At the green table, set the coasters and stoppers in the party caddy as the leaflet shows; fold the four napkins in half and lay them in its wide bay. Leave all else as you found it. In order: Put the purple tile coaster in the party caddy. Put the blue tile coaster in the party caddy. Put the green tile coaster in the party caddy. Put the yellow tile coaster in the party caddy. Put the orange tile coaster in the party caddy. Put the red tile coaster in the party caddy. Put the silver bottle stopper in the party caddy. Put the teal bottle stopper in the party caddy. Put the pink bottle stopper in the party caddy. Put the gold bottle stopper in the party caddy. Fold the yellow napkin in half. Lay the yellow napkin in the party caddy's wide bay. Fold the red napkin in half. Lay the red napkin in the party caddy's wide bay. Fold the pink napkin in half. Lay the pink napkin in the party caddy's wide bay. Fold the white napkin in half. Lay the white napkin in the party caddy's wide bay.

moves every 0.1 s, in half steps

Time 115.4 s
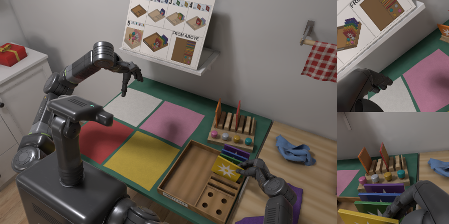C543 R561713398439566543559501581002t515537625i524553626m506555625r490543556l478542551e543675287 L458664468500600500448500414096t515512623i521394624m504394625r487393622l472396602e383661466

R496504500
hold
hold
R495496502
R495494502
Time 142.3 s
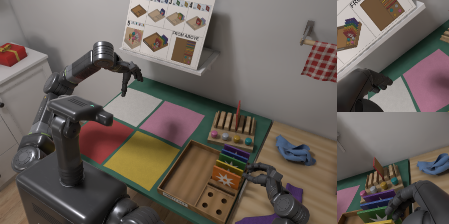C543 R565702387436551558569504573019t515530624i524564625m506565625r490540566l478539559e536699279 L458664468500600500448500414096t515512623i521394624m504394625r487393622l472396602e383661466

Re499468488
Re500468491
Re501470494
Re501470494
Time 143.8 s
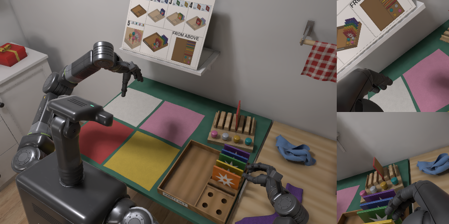C543 R565702387436551558569504573019t515530624i524564625m506565625r490540566l478539559e536687276 L458664468500600500448500414096t515512623i521394624m504394625r487393622l472396602e383660466

R495498502
R494496504
R493496506e504506502
R495496506499500502500e505510504
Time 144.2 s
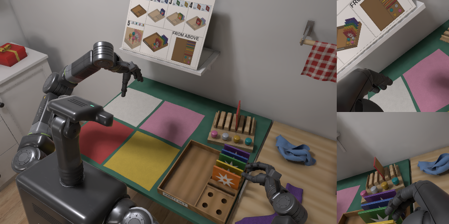C543 R564702388436551558569504573019t515530624i524564625m506565625r490540566l478539559e536687277 L458664468500600500448500414096t515512623i521394624m504394625r487393622l472396602e383660466

R494498508e506512507 Le504504500
R494496508501498503500e505510509
R491496509e504506506
R491500509501498503500e505510509
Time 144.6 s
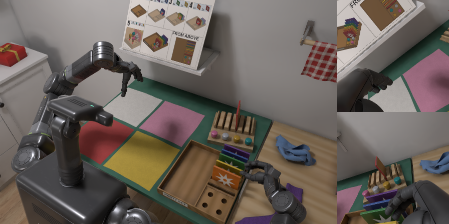C543 R563702389435550557568505573019t515530624i524564625m506565625r490540566l478539559e537689278 L458664468500600500448500414096t515512623i521394624m504394625r487393622l472396602e383661466

R489496515e507510512
R491494515499498502500e507510512
R489494515e507510512
R489494515500498500500e507510512
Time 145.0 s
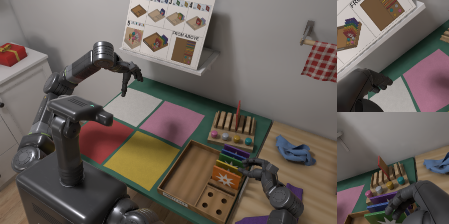C543 R561702393433549556567506574019t515530624i524564625m506565625r490540566l478539559e538691280 L458664468500600500448500414096t515512623i521394624m504394625r487393622l472396602e383661466

R487492518499498502500e510506516
R487490518499496502500e510506516
R487490518e511506519
R489490519498498499500e511506519
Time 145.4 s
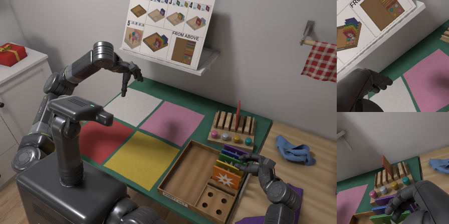C543 R559700396432548554565507576019t515530624i524564625m506565625r490540566l478539559e540693283 L458664468500600500448500414096t515512623i521394624m504394625r487393622l472396602e383661466

R488488521e511502519
R486486520498498499500e511500519
R487486518497498496500e511498519
R490486517497498496500e510498516
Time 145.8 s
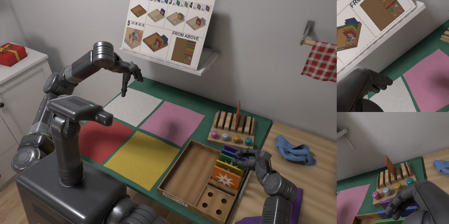C543 R557698401432551552564508576019t515530624i524564625m506565625r490540566l478539559e543693287 L458664468500600500448500414096t515512623i521394624m504394625r487393622l472396602e383661466

R490484517497498496500e511498519
R490482517497500496500e510494516
R491480515495502496500e510490516
R491480514495502496500e509488513
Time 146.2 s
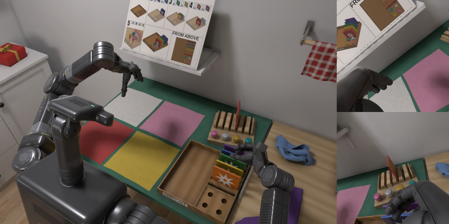C543 R556695404433554551564509576019t515530624i524564625m506565625r490540566l478539559e545692290 L458664468500600500448500414096t515512623i521394624m504394625r487393622l472396602e383661466

R494478513496502494500e508490515
R496480509496502494500e507486512
R498478508496504494500e507482510
R499480506496504494500e507484510
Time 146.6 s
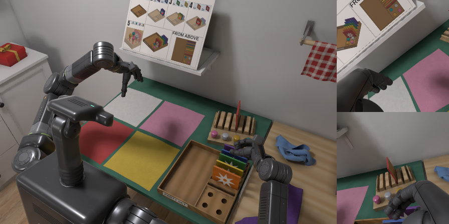C543 R556692407436558551566508574019t515530624i524564625m506565625r490540566l478539559e546689293 L458664468500600500448500414096t515512623i521394624m504394625r487393622l472396602e383661466

R502474505496506494500e505486509
R503476504496506494500e504488506
R504476500497508492500e503488504
R505480498496508494500e502490501
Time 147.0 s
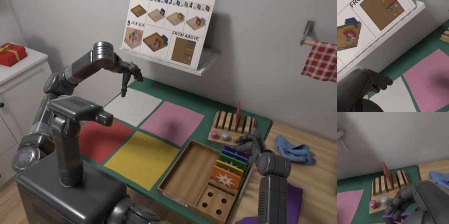C543 R557688407441562552570507571019t515530624i524564625m506565625r490540566l478539559e547686294 L458664468500600500448500414096t515512623i521394624m504394625r487393622l472396602e383661466

R507478499498508495500e501488498
R508476497498508495500e502488501
R508478493498510495500e500490500
R510478493498510495500e502490496
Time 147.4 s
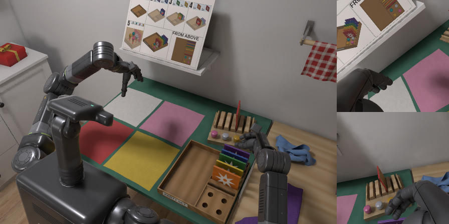C543 R560684406447565555575505566019t515530624i524564625m506565625r490540566l478539559e547684294 L458664468500600500448500414096t515512623i521394624m504394625r487393622l472396602e383661466

R511480492498510495500e501492498
R511478492500510496500e499494497
R511480492500510496500e500494496
R511482490500510496500e498492495
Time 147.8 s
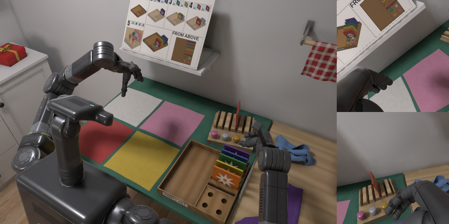C543 R563680405453567558579503561019t515530624i524564625m506565625r490540566l478539559e547682293 L458664468500600500448500414096t515512623i521394624m504394625r487393622l472396602e383661466

R511484490499510497500e498494495
R510484489501508498500
R509484491501508498500
R509484491501508498500
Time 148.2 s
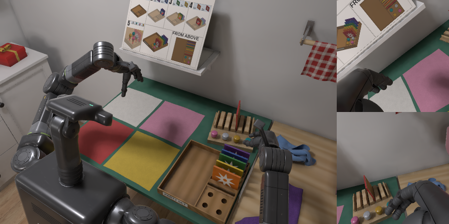C543 R565678403458567561583502556019t515530624i524564625m506565625r490540566l478539559e546680292 L458664468500600500448500414096t515512623i521394624m504394625r487393622l472396602e383660466

R509484491501508498500
R507486490501508498500
R506488492501506498500
R505490494501506498500
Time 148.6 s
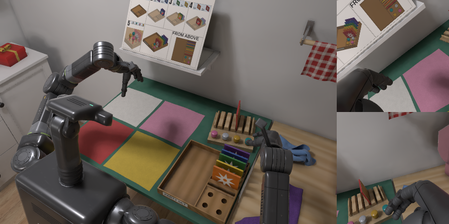C543 R568675402461567563586501551019t515530624i524564625m506565625r490540566l478539559e545680291 L458664468500600500448500414096t515512623i521394624m504394625r487393622l472396602e383660466

R505490494
R503492493501504498500
R503492495501504498500e498504499
R500494496e500506500
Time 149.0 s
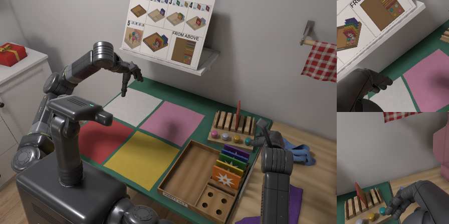C543 R569674401464567565587500549019t515530624i524564625m506565625r490540566l478539559e545679290 L458664468500600500448500414096t515512623i521394624m504394625r487393622l472396602e383661466

R499494497500502500500e501504503
hold
hold
hold
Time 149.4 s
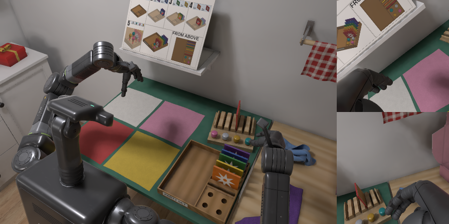C543 R569674400464567565588500548019t515530624i524564625m506565625r490540566l478539559e545680290 L458664468500600500448500414096t515512623i521394624m504394625r487393622l472396602e383661466

hold
R498502508500504500500
R498504519500508500500t500499500i500501500
R495510533498512499500
R497514545498518499500t500498500m500501500
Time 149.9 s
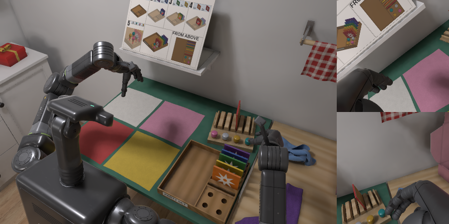C543 R569675404467568566590500544020t515529624i524565625m506565625r490540566l478539559e547682294 L458664468500600500448500414096t515512623i521394624m504394625r487393622l472396602e383661466

R496520560498524499500
R496522569496528498500i500501500
R495522571496528498500
R495524571496528500500t501499500i500501500m500501500
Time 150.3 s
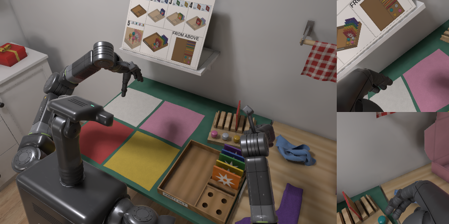C543 R570681418480569569596501527022t514528624i524565625m506565625r490540566l478539559e553689310 L458664468500600500448500414096t515512623i521394624m504394625r487393622l472396602e383661466

R495524571498530499500
R495524573496530498500i500501500m500501500
R496524573496530498500
R496524575496530498500t500499500i500501500m500501500
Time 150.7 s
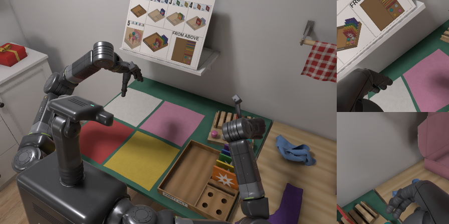C543 R570686433495571570600501506024t515527625i524566625m506566625r490540566l478539559e554694331 L458664468500600500448500414096t515512623i521394624m504394625r487393622l472396602e383661466

R496524573496530498500e489506599
R495522571496528498500t500499500i500501500m500501500e484502594
R495522571498528499500e479500596
R495526571497528501500t500499500i500501500m500501500e473502596
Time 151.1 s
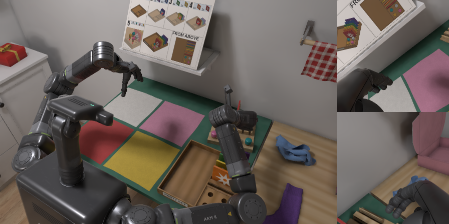C543 R570692448509573568599501486026t515526624i524567625m507568625r490540566l478539559e551695350 L458664468500600500448500414096t515512623i521394624m504394625r487393622l472396602e383661466

R498522565496526498500e470498588
R497516554496522498500
R496512538498516499500
R495506524500512500500
